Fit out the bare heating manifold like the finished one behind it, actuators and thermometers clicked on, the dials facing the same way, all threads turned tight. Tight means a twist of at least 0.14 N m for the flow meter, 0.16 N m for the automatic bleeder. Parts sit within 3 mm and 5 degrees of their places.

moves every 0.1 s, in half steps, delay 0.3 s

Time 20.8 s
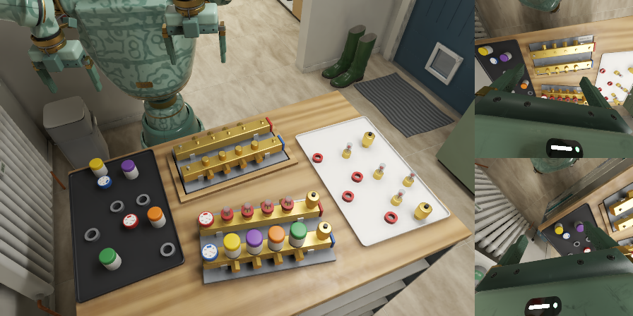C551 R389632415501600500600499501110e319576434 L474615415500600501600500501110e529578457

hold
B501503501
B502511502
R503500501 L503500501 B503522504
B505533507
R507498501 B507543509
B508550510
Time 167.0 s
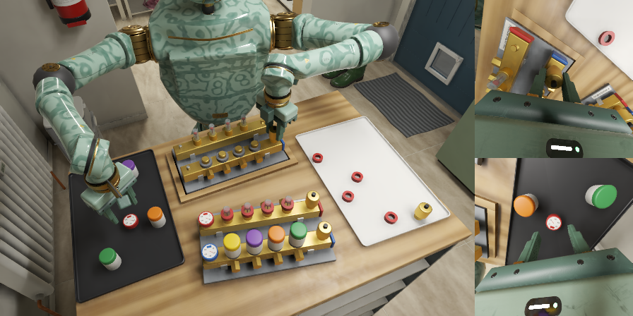C551 R423674346500600500445500417054e383620406 L522673406500600501556500417030e588618433

L499500503500620500500
L499500503500622500500
L499500503500622500500
L499500503500622500500
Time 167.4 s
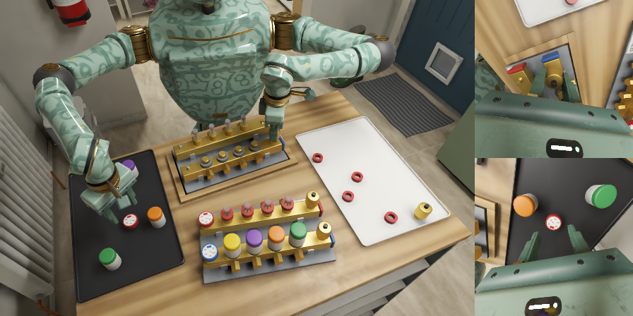C551 R423674346501600500445500417054e383620406 L522673406501600501471501404030e588627431

L499500503500622500500
L499500503500622500500e496522495
L501500502500622500500e500506500
L501500502500622500500e501500502
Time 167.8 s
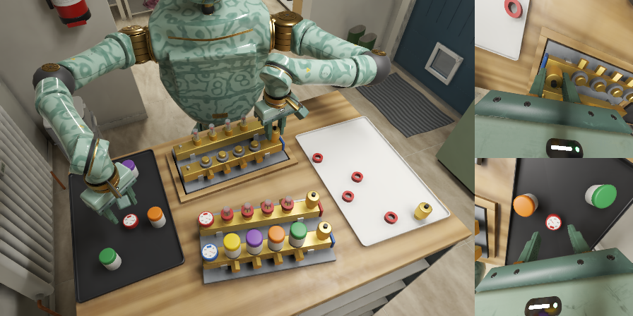C551 R423674346501600500445500417054e383620406 L522673406501600500407501462030e587635429

L501500502499620498500e500500500
L501500502499612498514e500502500
L501500502499572498500
L501500502500528500500
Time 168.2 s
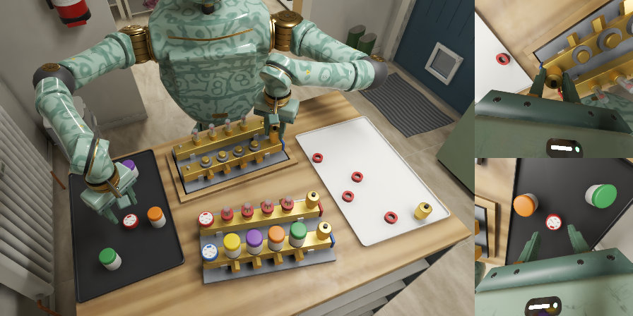C551 R423674346501600500445500417054e383620406 L522673406501600500413500549030e586638429

hold
L500498500500492500500
L498496501499450498500
L499494503500406500500
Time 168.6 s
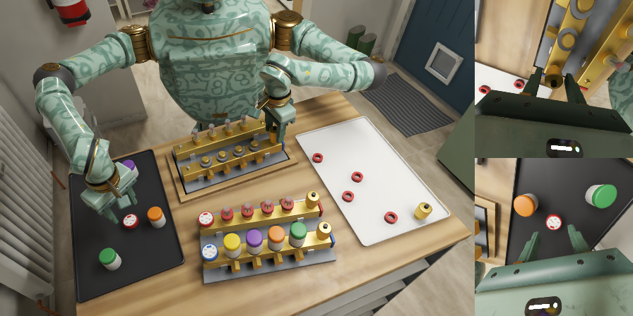C551 R423674346501600500445500417054e383620406 L522673406501600500450500587044e586639429

L501496502498382501500
L501498502498378501500
L500498500500380500500
L498498501500380500500
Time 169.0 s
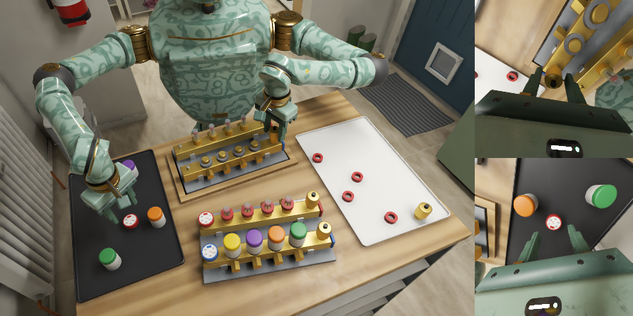C551 R423674346500600500445500417054e383620406 L522673406501600501431501573044e587634429

L499498503498378501500
L501498502498378501500
L500498500501378502500
L498498501501380502500
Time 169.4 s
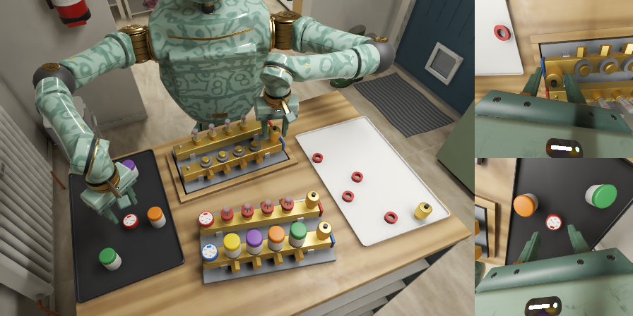C551 R423674346500600500445500417054e383620406 L522672406501600501402501482044e588625431

L498500501500380500500
L501498502500380500500
L501498502500378500500
L500498500500380500500
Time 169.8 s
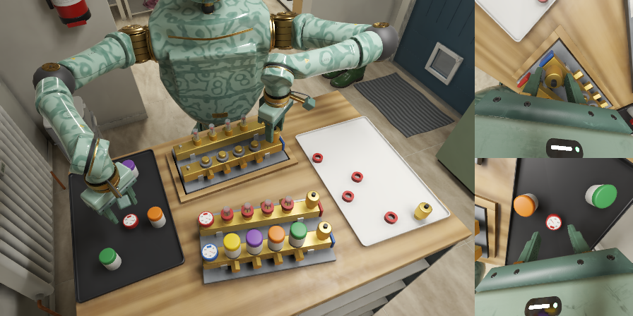C551 R423674346500600500445500417054e383620406 L522672406500600501453501412044e588616434

L500498500498380501500
L500498500498378501500
L501500502500378500500
L501500502501380502500
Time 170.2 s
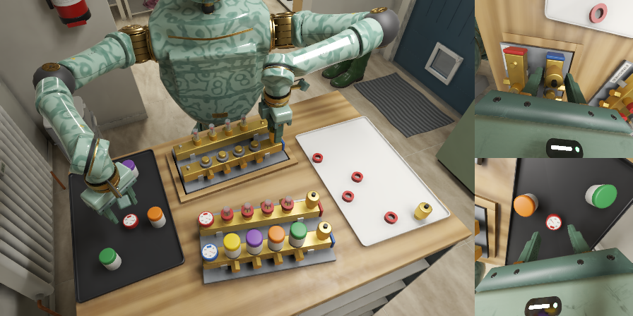C551 R423674346500600500445500417054e383620406 L522672406501600501538500408044e586608436

L500498500499380503500
L501498502500378500500e486474509
L499498503500378500500e493488503
L501498502500388500460e500500500
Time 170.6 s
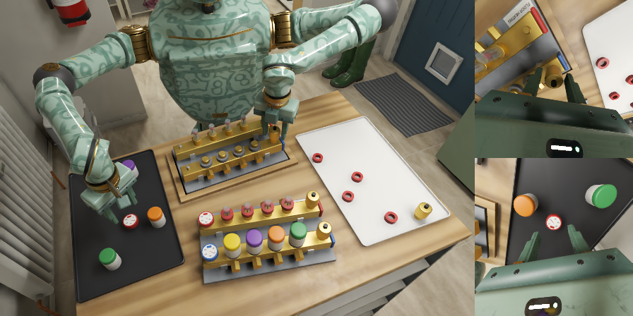C551 R423674346501600500445500417054e383620406 L522673406500600501596500472044e583599439

L501498502500428500460
L501500502500472500464e504506498
hold
hold
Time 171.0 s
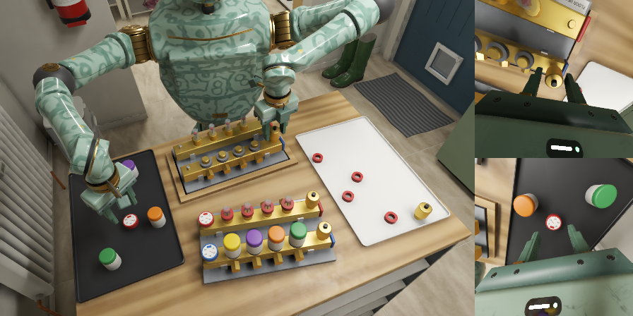C551 R423674346501600500445500417054e383620406 L522672406501600501584499555036e581596440

hold
L499500503500550500500
L499500503500600500500
L499500503500620500500
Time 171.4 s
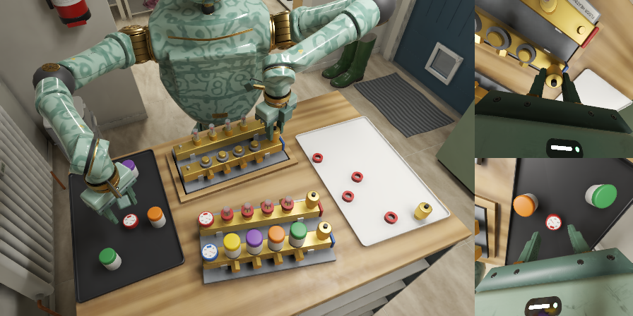C551 R423674346501600500445500417054e383620406 L522672406501600501576499565030e581596440

L499500503500622500500
L499500503500622500500
L499500503500622500500
L499500503500622500500
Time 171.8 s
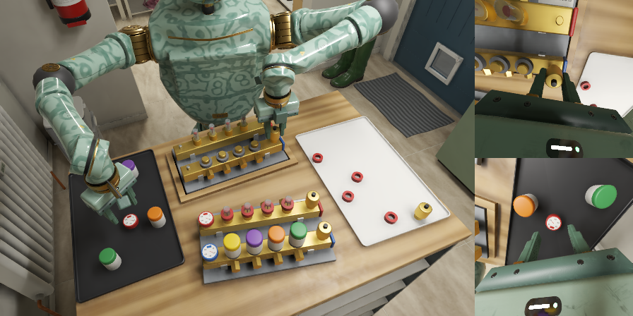C551 R423674346501600500445500417054e383620406 L522672406501600500599499514030e584602438

L499500503500622500500
L499500503499622498500
L499500503499622498500
L501500502499620498500
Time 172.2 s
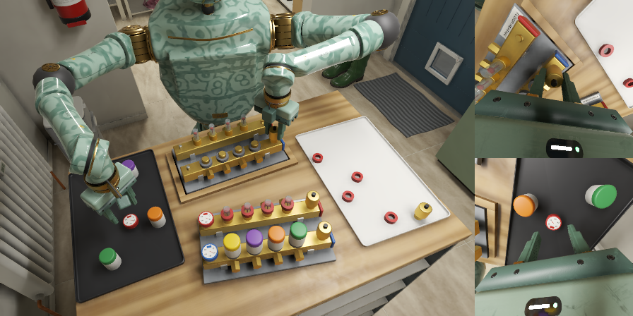C551 R423674346501600500445500417054e383620406 L522672406500600500573500432030e587611435

L501500502499620498500
L501500502499622498500
L501500502500622500500
L501500502500622500500
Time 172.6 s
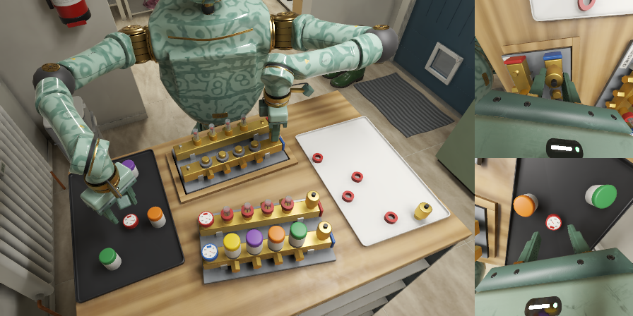C551 R423674346501600500445500417054e383620406 L522672406500600500493500400030e588620433

L501500502499622498500
L501500502499620498500e495546489
L501500502500620500500
L501500502500622500500
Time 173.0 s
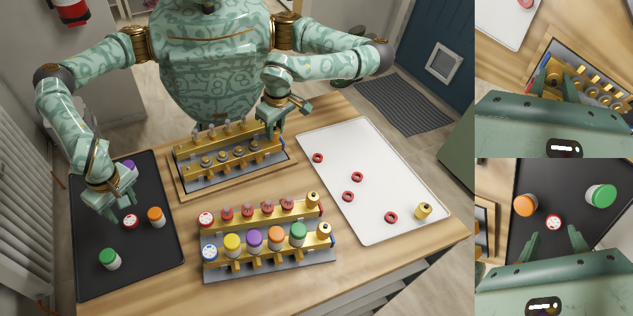C551 R423674346501600500445500417054e383620406 L522673406500600501418501443030e588628431

L500500500500622500500e496522495
L500500500500622500500e497504499
L500500500499612498514e499502498
L500500500499572498500
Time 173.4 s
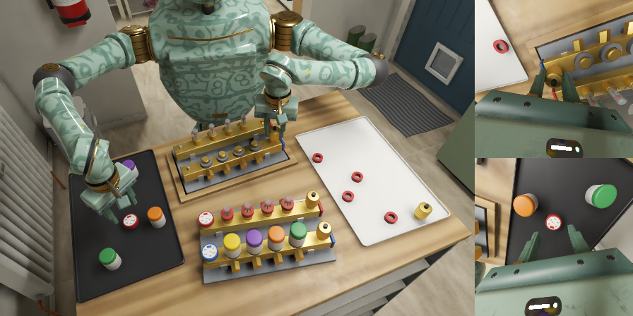C551 R423674346501600500445500417054e383620406 L522673406501600500404501528030e587637429

L500500500500528500500
L501498502
L499498503500490500500
L499498503500450500500
